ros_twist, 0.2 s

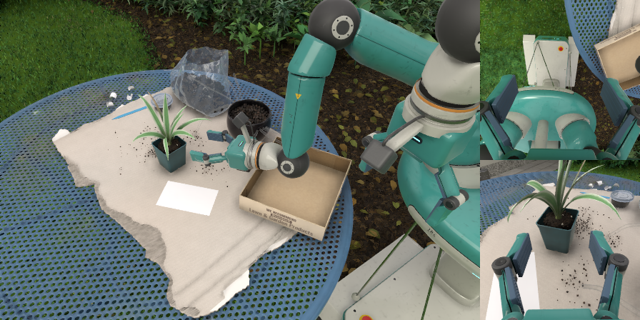R 525 -521 113, 49 -85 -19, -87 -50 0, 70. L 475 -62 356, 0 0 -100, 0 -100 0, 96. Camera 825 77 729, -40 -58 -71, -83 56 1

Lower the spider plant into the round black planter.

right_twist: {linear: {x: 0.030, y: -0.045, z: -0.006}, angular: {x: 0.00, y: 0.00, z: 0.00}}
right_gripper: {position: 0.070}
left_twist: {linear: {x: 0.000, y: 0.000, z: 0.000}, angular: {x: 0.00, y: 0.00, z: 0.00}}
left_gripper: {position: 0.096}
